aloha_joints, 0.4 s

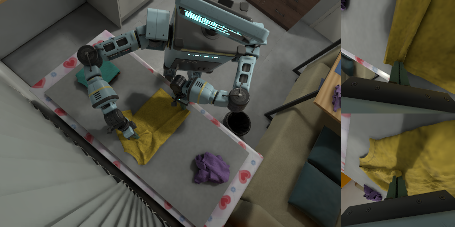R joints 88 69 -84 100 104 -50 81, 509 -316 39, 28 51 -81, -79 -35 -49, 2. L joints 109 -11 -107 106 -101 100 -101, 318 -44 39, 32 34 -88, -55 -70 -47, 1. Torso joints 473. Base. Camera 684 -285 1086, -29 14 -95, -1 99 16
[1.904, -0.193, -1.863, 1.849, -1.759, 1.747, -1.762, 0.01, 1.542, 1.206, -1.464, 1.740, 1.815, -0.874, 1.419, 0.02, 0.473, 0.000, 0.000, 0.000]

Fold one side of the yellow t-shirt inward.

[1.917, -0.195, -1.847, 1.851, -1.744, 1.757, -1.763, 0.22, 1.552, 1.220, -1.456, 1.758, 1.814, -0.886, 1.435, 0.24, 0.473, 0.000, 0.000, 0.000]
